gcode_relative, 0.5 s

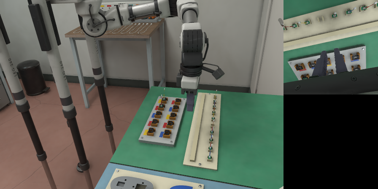R 673 -234 893, 0 0 -100, 0 -100 0, 18. Base. Camera 752 -934 1346, -29 82 -50, 95 29 -8

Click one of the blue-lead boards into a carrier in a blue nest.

G91 G1 X63.2 Y-56.0 Z-4.5
